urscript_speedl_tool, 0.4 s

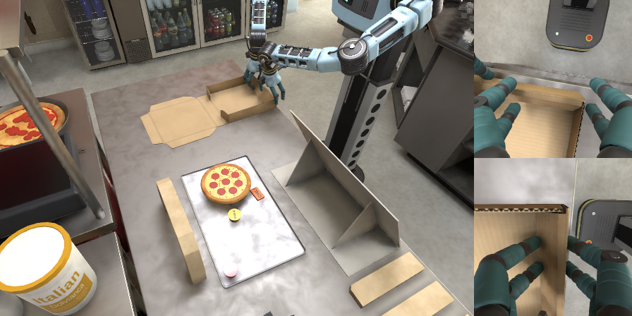R 89 783 1199, 0 100 -1, 89 1 46, 24, tips 19 -21 130, 19 19 130, -19 19 130, -19 -20 130. L 156 754 1088, 17 96 23, 57 10 -82, 87, tips 19 52 131, 19 -51 131, -19 -51 131, -19 52 131. Base. Camera 811, 0 73 68, 100 0 0

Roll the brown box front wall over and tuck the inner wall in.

speedl(in_tool([0.001, 0.007, 0.006, 0.00, 0.00, 0.00]), a=5) # right
rq_move(251) # right
set_thumb([0.000, 0.007, -0.003]) # right
set_index([0.000, -0.011, -0.005]) # right
set_middle([0.000, -0.011, -0.006]) # right
set_ring([0.000, 0.015, -0.008]) # right
speedl(in_tool([-0.007, 0.029, -0.033, 0.12, -0.18, 0.01]), a=5) # left
rq_move(56) # left
set_thumb([0.000, 0.000, 0.000]) # left
set_index([0.000, 0.000, 0.000]) # left
set_middle([0.000, 0.000, 0.000]) # left
set_ring([0.000, 0.000, 0.000]) # left
set_base([0.000, 0.000, 0.000])
